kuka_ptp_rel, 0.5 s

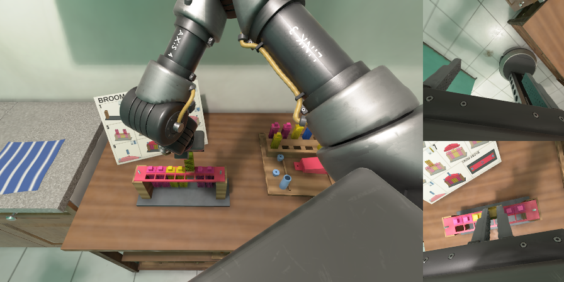R joints 116 0 -129 127 -70 -15 62, 478 -161 285, 43 -25 -87, -50 -86 0, 13. L joints -23 128 23 114 -69 28 135, 420 473 428, 0 0 -100, 0 -100 0, 110. Torso joints 867. Base. Head -30 50. Camera 117 -39 758, 56 -32 -77, -50 -87 0

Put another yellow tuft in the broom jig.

R: PTP_REL {A1 -9.79, A2 -2.34, A3 -4.93, A4 -5.27, A5 0.56, A6 -8.00, A7 0.25}
R: GRIP(0.0)
L: PTP_REL {A1 0.00, A2 0.09, A3 0.07, A4 0.03, A5 0.00, A6 0.06, A7 0.10}
